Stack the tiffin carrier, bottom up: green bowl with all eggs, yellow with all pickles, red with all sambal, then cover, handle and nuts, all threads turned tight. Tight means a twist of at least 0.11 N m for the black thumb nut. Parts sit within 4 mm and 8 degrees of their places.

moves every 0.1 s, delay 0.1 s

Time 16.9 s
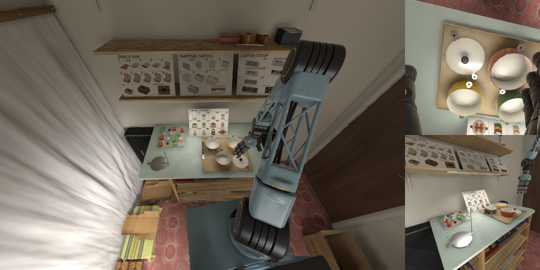C548 R591716401500600500402500482152t500408676i530590678m500590678r470590678e579542353

hold
B500500502
B500500509
B500500518
B500500527
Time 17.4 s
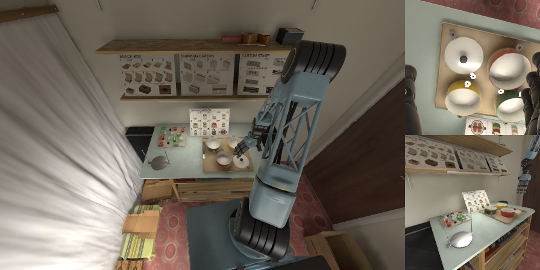C548 R591716401500600500402500482152t500408676i530590678m500590678r470590678e580542352

R498500500 B500500535
B500500544
B500500552
B500500558
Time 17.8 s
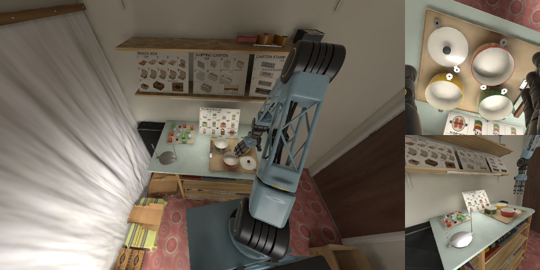C548 R591716401500600500402500482152t500408676i530590678m500590678r470590678e579542353

R499500500 B500500564
B500500570
B500500574
R499499500 B500500577
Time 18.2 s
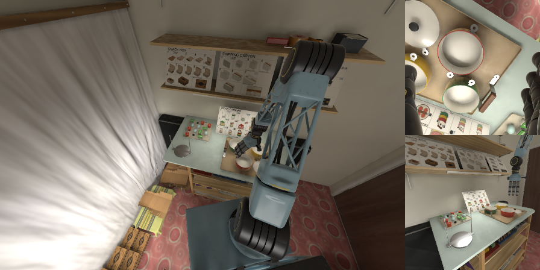C548 R590716401500600500402500482152t500408676i530590678m500590678r470590678e582542352

B500500580
B500500582
B500500582
B500500580
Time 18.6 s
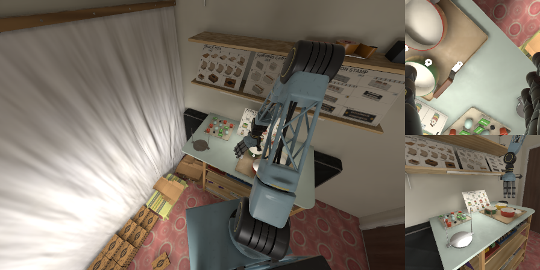C548 R590716401500600500402500482152t500408676i530590678m500590678r470590678e582542352

R500500500 B500500578
B500500576
B500500572
B500500567
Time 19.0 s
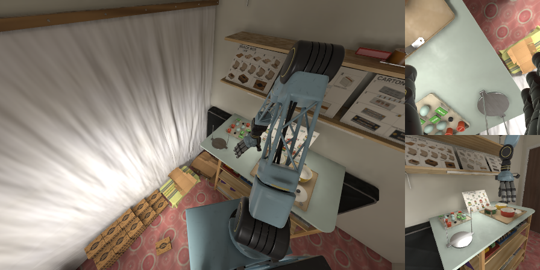C548 R590716401500600500402500482152t500408676i530590678m500590678r470590678e581542352

B500500561
R501500499 B500500554
B500500547
B500500539
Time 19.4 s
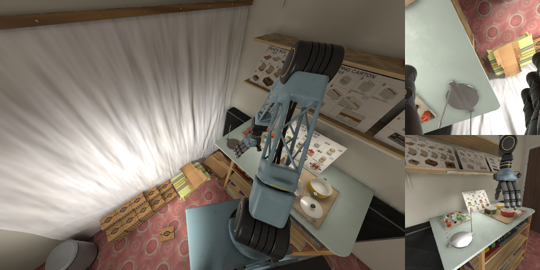C548 R591716401500600500402500482152t500408676i530590678m500590678r470590678e580542352

R501500500 B500500531
B500500522
B500500513
R502500500 B502500505
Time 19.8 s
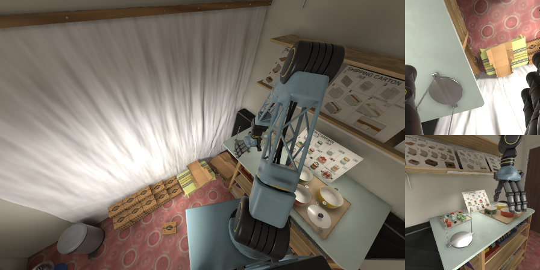C548 R591716401500600500402500482152t500408676i530590678m500590678r470590678e579542353

B510500500
B523500499
R499501502 B537500499
B549500500
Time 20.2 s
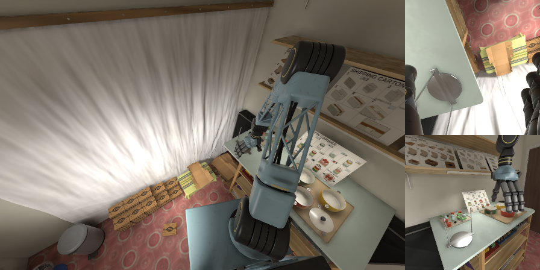C548 R591716401500600500402500482152t500408676i530590678m500590678r470590678e579542352

B558500500
B563500500
B565500499
B564500499
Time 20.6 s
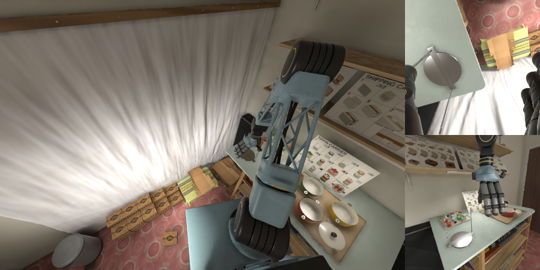C548 R591716401500600500402500482152t500408676i530590678m500590678r470590678e580542349

B559500500
B551500500
B540500500
B527500500
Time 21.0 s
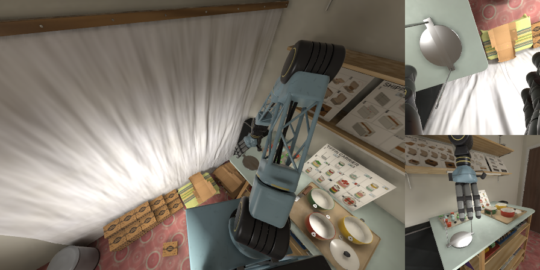C548 R591716400500600500402500482152t500408676i530590678m500590678r470590678e580542350

B513500500
hold
B501500500
B502500500
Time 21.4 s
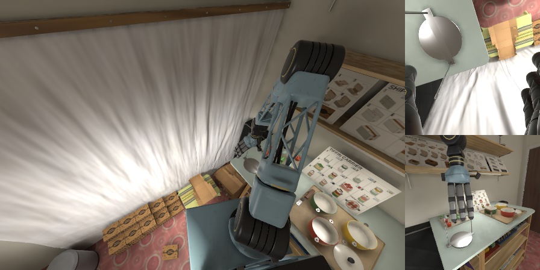C548 R591716401500600500402500482152t500408676i530590678m500590678r470590678e579542353

B503500500
B504500500
B505500500
B506500500
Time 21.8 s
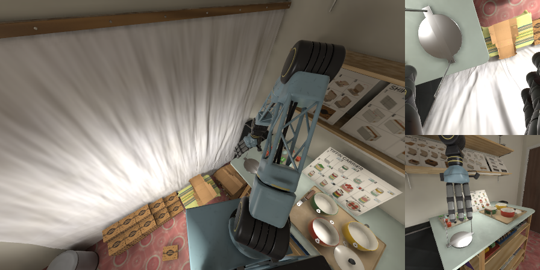C548 R591716401500600500402500482152t500408676i530590678m500590678r470590678e579542352

B507500500
B508500500
B509500500
B510500500
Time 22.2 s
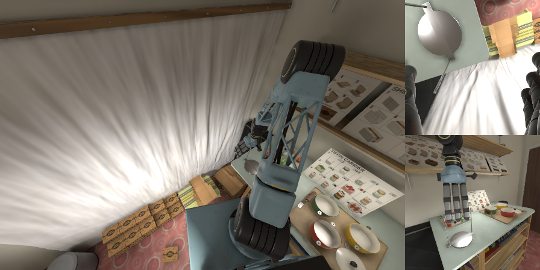C548 R591716401500600500402500482152t500408676i530590678m500590678r470590678e579542353

B510500500
B510500500
B511500500
B511500500
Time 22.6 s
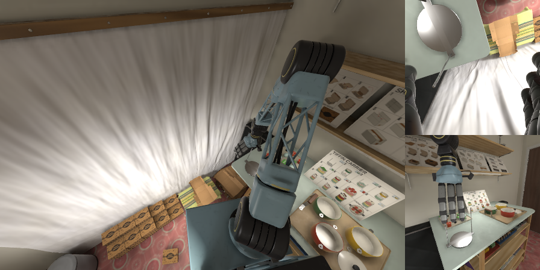C548 R591716401500600500402500482152t500408676i530590678m500590678r470590678e579542352

B511500500
B511500500
B512500500
B511500500
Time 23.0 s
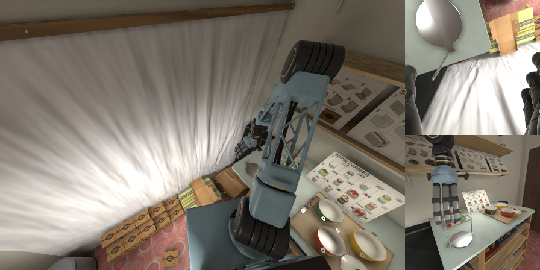C548 R591716401500600500402500482152t500408676i530590678m500590678r470590678e579542352

B511500500
B510500500
B510500500
B509500500
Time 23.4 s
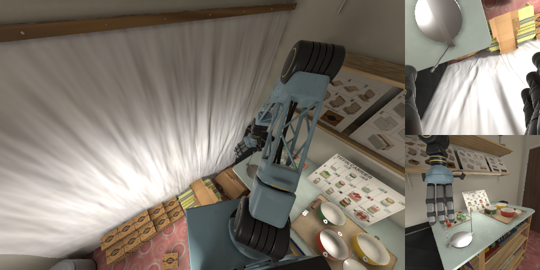C548 R591716401500600500402500482152t500408676i530590678m500590678r470590678e579542352

B509500500
B508500500
B507500500
B506500500
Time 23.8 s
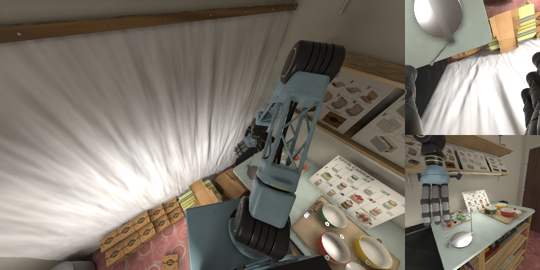C548 R591716401500600500402500482152t500408676i530590678m500590678r470590678e579542352

B505500500
B504500500
hold
B501500500
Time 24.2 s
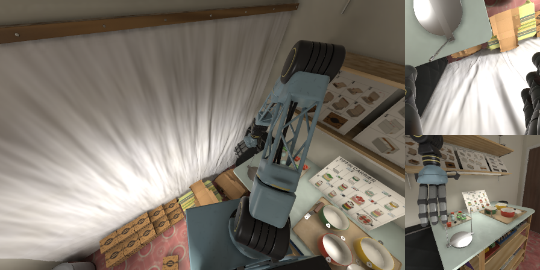C548 R591716401500600500402500482152t500408676i530590678m500590678r470590678e579542352

hold
hold
B501500500
B502500500
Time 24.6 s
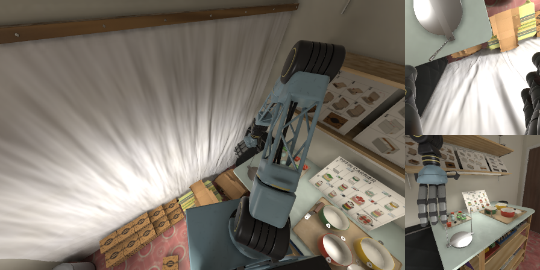C548 R591716401500600500402500482152t500408676i530590678m500590678r470590678e579542353

B503500500
hold
B503500500
B504500500
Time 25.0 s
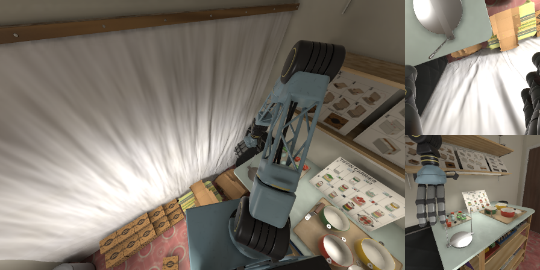C548 R591716401500600500402500482152t500408676i530590678m500590678r470590678e579542352

B505500500
B504500500
B505500500
B505500500
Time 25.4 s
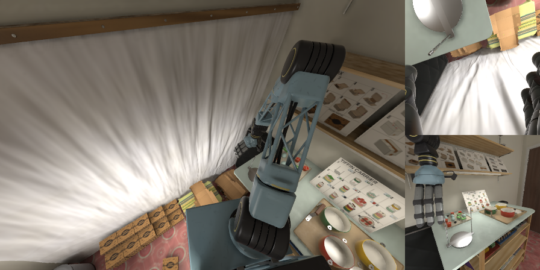C548 R591716401500600500402500482152t500408676i530590678m500590678r470590678e579542352

B505500500
B505500500
B506500500
B506500500
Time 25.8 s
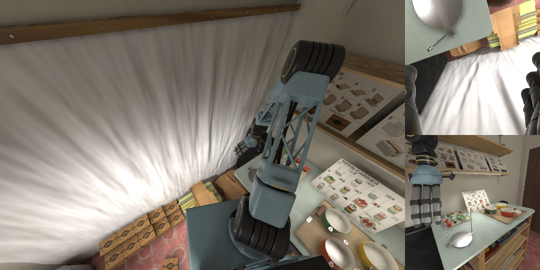C548 R591716401500600500402500482152t500408676i530590678m500590678r470590678e579542352

B506500500
B505500500
B505500500
B505500500
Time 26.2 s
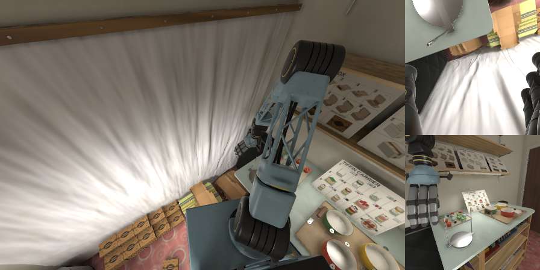C548 R591716401500600500402500482152t500408676i530590678m500590678r470590678e579542352

B505500500
B504500500
B504500500
hold
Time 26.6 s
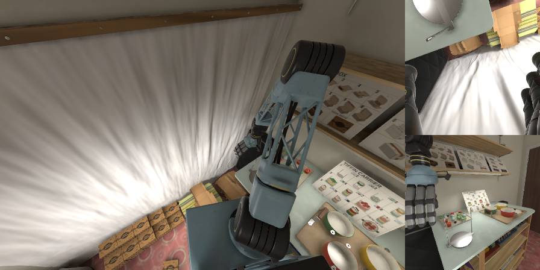C548 R591716401500600500402500482152t500408676i530590678m500590678r470590678e579542353

B503500500
hold
hold
B501500500
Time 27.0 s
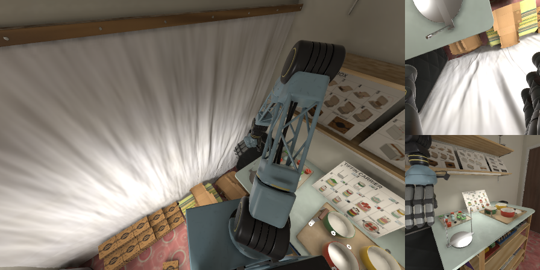C548 R591716401500600500402500482152t500408676i530590678m500590678r470590678e579542352

B501500499
B500500493
B500500483
B500500473
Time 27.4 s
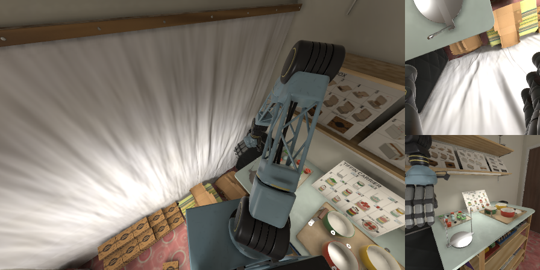C548 R591716401500600500402500482152t500408676i530590678m500590678r470590678e579542353

R502500499 B500500463
B500500454
B500500446
R501499500 B500500439
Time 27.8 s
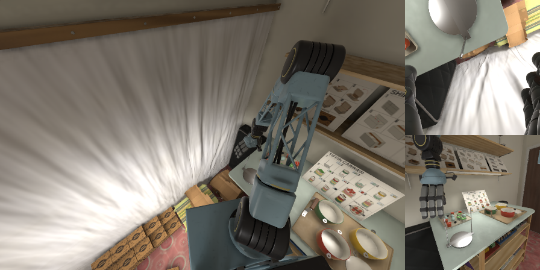C548 R591716401500600500402500482152t500408676i530590678m500590678r470590678e577542353

B500500432
B500500427
B500500424
B500500421
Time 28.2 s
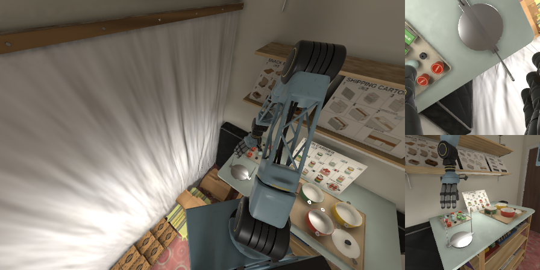C548 R591716401500600500402500482152t500408676i530590678m500590678r470590678e577542353

B500500420
R501500499 B500500420
B500500422
R500500500 B500500425
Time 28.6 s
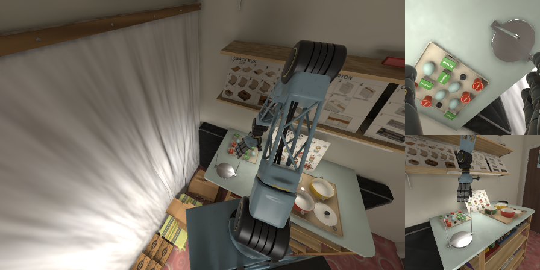C548 R592716400500600500402500482152t500408676i530590678m500590678r470590678e577542353

B500500430
B500500436
B500500442
B500500449
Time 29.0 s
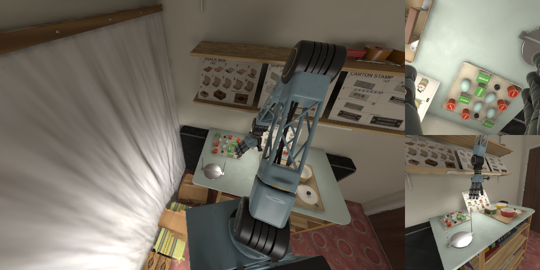C548 R592716401500600500402500482152t500408676i530590678m500590678r470590678e580542352

R499500500 B500500458
B500500468
R498500500 B500500478
B500500488
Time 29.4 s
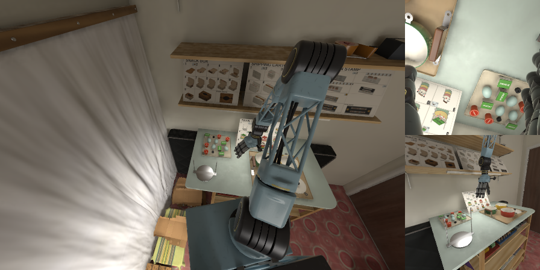C548 R591716401500600500402500482152t500408676i530590678m500590678r470590678e580542352

R498500500
hold
hold
hold
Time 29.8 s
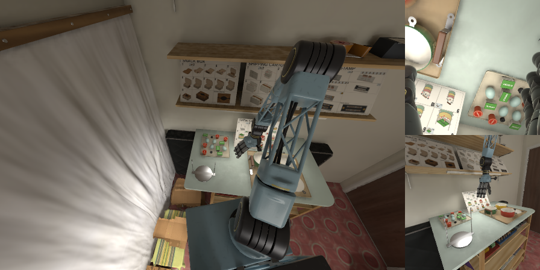C548 R591716401500600500402500482152t500408676i530590678m500590678r470590678e579542353

hold
hold
hold
hold
R500499500e499501496
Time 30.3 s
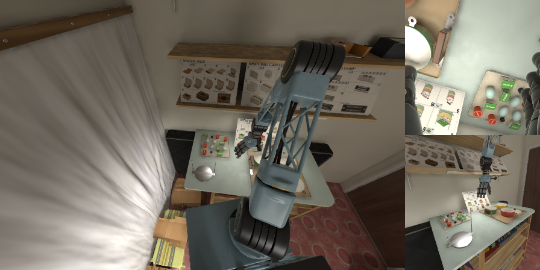C548 R591716401500600500402500482152t500408676i530590678m500590678r470590678e579542353

Re499502494
Re499503494
Re498502494
Re499503493
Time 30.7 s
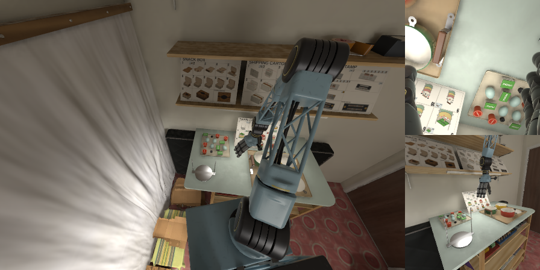C548 R591713401500600500402500482152t500408676i530590678m500590678r470590678e579540351

Re499504492
Re498504492
R501499500e497505491
Re497506490
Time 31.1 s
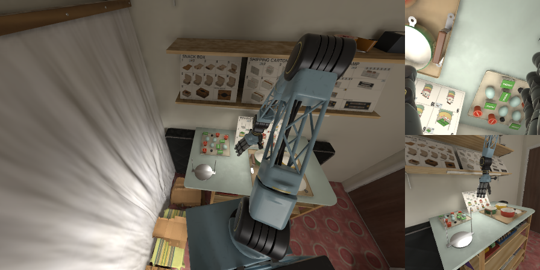C548 R591708401500600500402500482152t500408676i530590678m500590678r470590678e578537348

Re497507489
Re497507488
Re497508487
Re496509487
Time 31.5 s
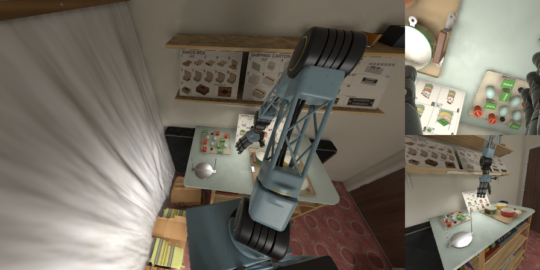C548 R591701401500600500402500482152t500408676i530590678m500590678r470590678e577533343

Re495509486
Re495510486
Re496511485
Re496511485
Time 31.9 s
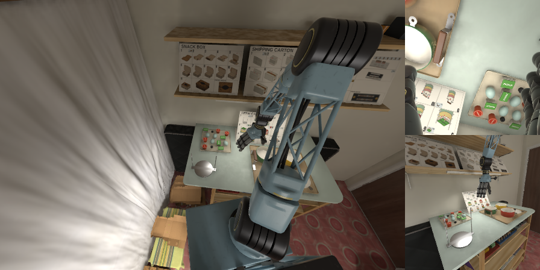C548 R591691401500600500402500482152t500408676i530590678m500590678r470590678e575528336

Re495511485
Re495512486
Re495512486
Re495512486
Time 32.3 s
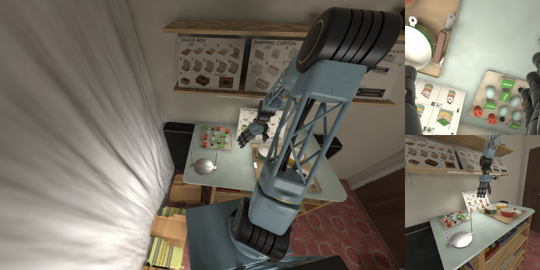C548 R591684401500600500402500482152t500408676i530590678m500590678r470590678e573523331

Re495513486
Re495514486
Re495514486
Re495514487
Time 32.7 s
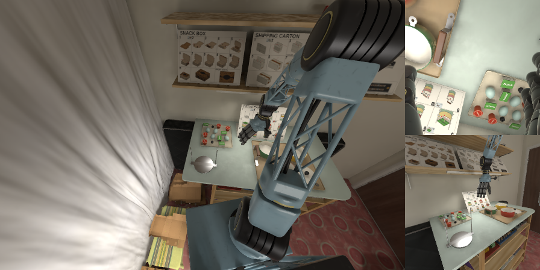C548 R591674401500600500402500482152t500408676i530590678m500590678r470590678e571520325

Re495514487
Re495515487
Re495515487
Re495515488
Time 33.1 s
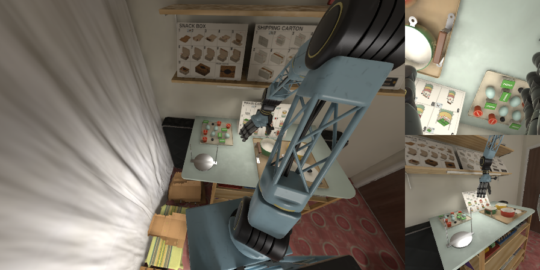C548 R591665401500600500402500482152t500408676i530590678m500590678r470590678e569516320

Re495515488
Re495516488
Re495517488
Re495517488
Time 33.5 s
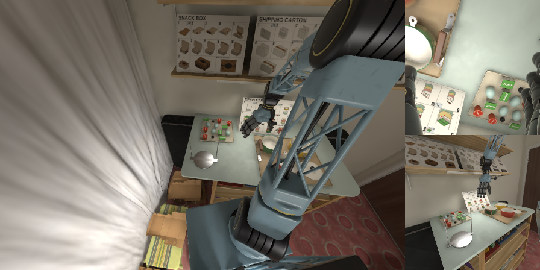C548 R591657401500600500402500482152t500408676i530590678m500590678r470590678e567514314

Re495517489
Re496517489
Re496517490
Re496517490
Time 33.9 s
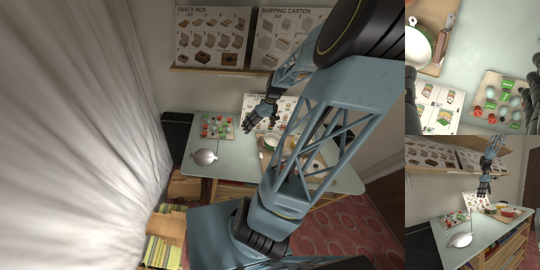C548 R591647401500600500402500482152t500408676i530590678m500590678r470590678e565512309

Re496518491
Re496518490
Re496517492
R500501500e497515493
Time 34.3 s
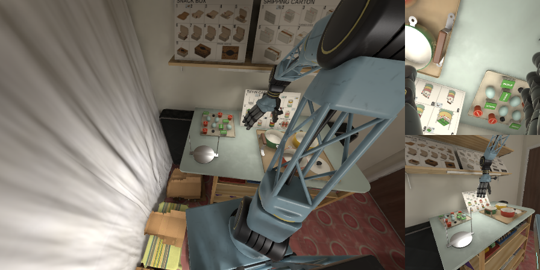C548 R591639401500600500402500482152t500408676i530590678m500590678r470590678e563510305

Re497513494
Re498511495
Re498510496
Re498509497
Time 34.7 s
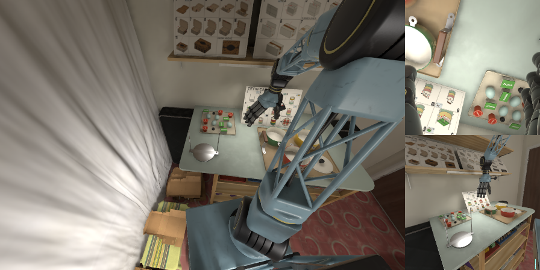C548 R591633401500600500402500482152t500408676i530590678m500590678r470590678e562510302

R500501500e498508497
Re499506497
hold
Re499504498
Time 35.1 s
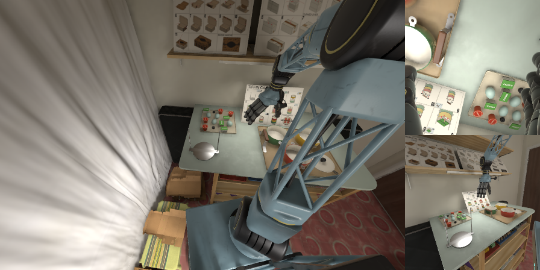C548 R591629401500600500402500482152t500408676i530590678m500590678r470590678e561510301

hold
hold
hold
hold
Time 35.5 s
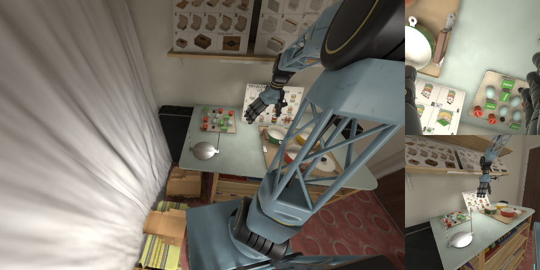C548 R591628401500600500402500482152t500408676i530590678m500590678r470590678e561510301

R500501500
R500505499e500506500
R500513499e500513499
R500521500e500520500
R500526501e501522502
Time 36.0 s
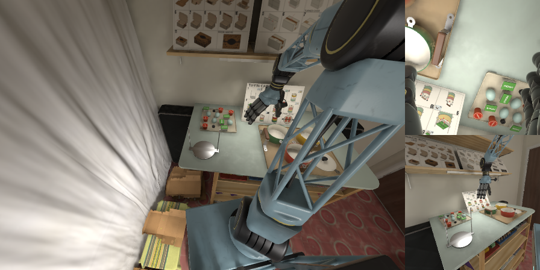C548 R591629401500600500402500482152t500408676i530590678m500590678r470590678e561509301

R500527500e501522502
R500524500e500521501
R500520500e500521499
R500520500e500521499
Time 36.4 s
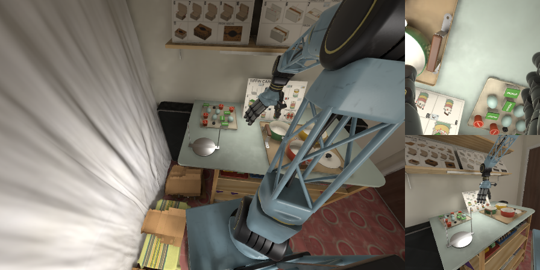C548 R591630401500600500402500482152t500408676i530590678m500590678r470590678e561509301

R500518500e499521498
R500511500e499518497
hold
hold
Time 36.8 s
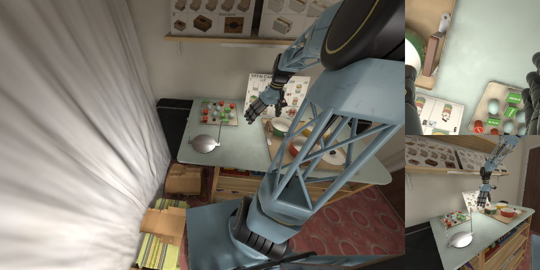C548 R591628401500600500402500482152t500408676i530590678m500590678r470590678e561509300

hold
hold
hold
Rt500498499i500502499m500502499r500502499
Rt500491494i500509495m500509495r500509495
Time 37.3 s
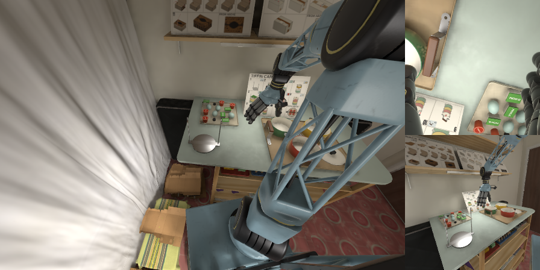C548 R591628401500600500402500482152t500408676i530590678m500590678r470590678e561510300

Rt500481488i500519489m500519489r500519489
Rt500475482i500524485m500524485r500524485
Rt500479484i500519487m500519487r500519487
Ri500512491m500512491r500512491
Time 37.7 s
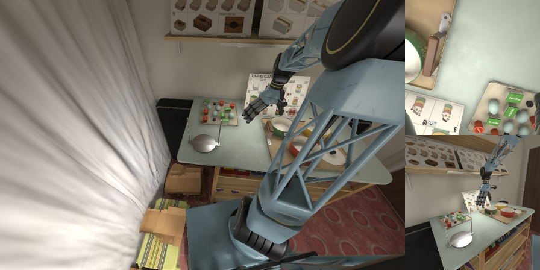C548 R591628401500600500402500482152t500389664i530610667m500610667r470610667e561510300

Rt500494494
hold
hold
R501494498500504500500t500505505i500496502m500496502r500496502
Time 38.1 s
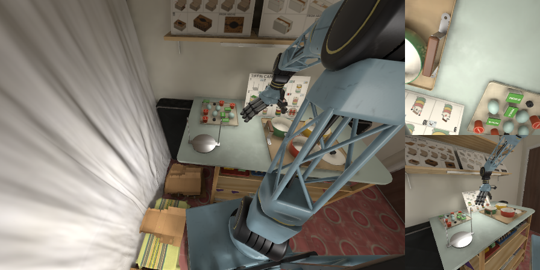C548 R591628401500600500402500482152t500381656i530618660m500618660r470618660e561510300

R503487497500508500500t500509508i500492504m500492504r500492504
R505478495500513500500t500512510i500490506m500490506r500490506
R507474494500517500500t500513510i500489508m500489508r500489508
R508473494500519500500t500512509i500489508m500489508r500489508
